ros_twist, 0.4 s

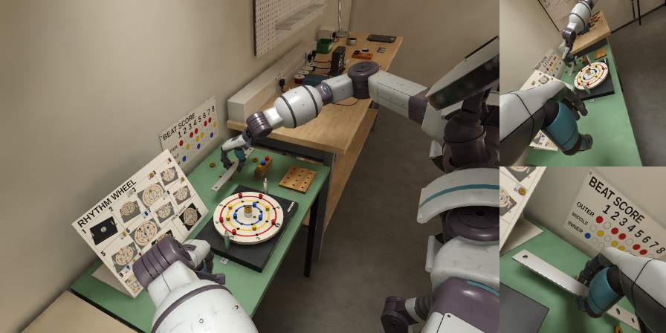R 859 -219 79, 0 -1 -100, 100 -1 0, 24, tips 22 36 153, 33 80 154, 9 81 154. L 598 388 214, 1 0 -100, -42 91 0, 42, tips 22 -27 153, 34 -89 154, 9 -89 154. Base. Camera 246 748 923, 39 -70 -60, -89 -46 -4

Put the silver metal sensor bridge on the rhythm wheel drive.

right_twist: {linear: {x: -0.135, y: 0.159, z: 0.073}, angular: {x: 0.00, y: 0.00, z: 0.00}}
right_gripper: {position: 0.009}
right_thumb: {thumb_x: 0.000, thumb_y: 0.000, thumb_z: 0.000}
right_index: {index_x: 0.000, index_y: 0.000, index_z: 0.000}
right_middle: {middle_x: 0.000, middle_y: 0.000, middle_z: 0.000}
left_twist: {linear: {x: 0.000, y: 0.000, z: 0.000}, angular: {x: 0.00, y: 0.00, z: 0.00}}
left_gripper: {position: 0.042}
left_thumb: {thumb_x: 0.000, thumb_y: 0.000, thumb_z: 0.000}
left_index: {index_x: 0.000, index_y: 0.000, index_z: 0.000}
left_middle: {middle_x: 0.000, middle_y: 0.000, middle_z: 0.000}
cmd_vel: {linear: {x: 0.000, y: 0.000}, angular: {z: 0.000}}
